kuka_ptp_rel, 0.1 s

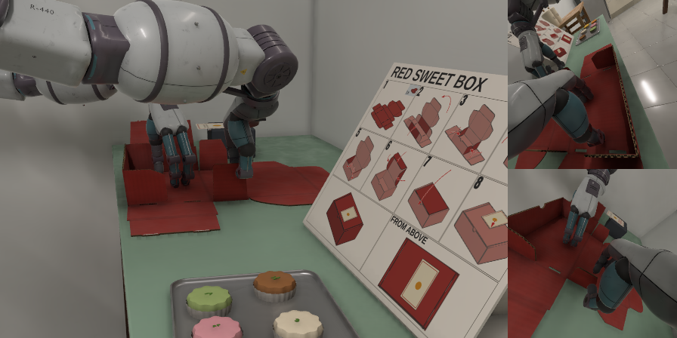R joints 71 3 -44 37 72 -71 -72, 842 46 49, 0 0 -100, 6 100 0, 16, tips 25 33 133, 26 84 135, 8 54 93. L joints 45 28 -26 77 68 -76 -59, 723 202 22, 0 0 -100, -29 96 0, 84, tips 22 -5 153, 30 -109 154, 6 -109 154. Torso joints 539. Base. Camera 616 -917 318, 25 94 -25, 97 -25 0

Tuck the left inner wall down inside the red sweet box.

R: PTP_REL {A1 -0.02, A2 0.03, A3 0.00, A4 0.05, A5 0.01, A6 -0.01, A7 0.01}
R: GRIP(9.0)
L: GRIP(82.9)
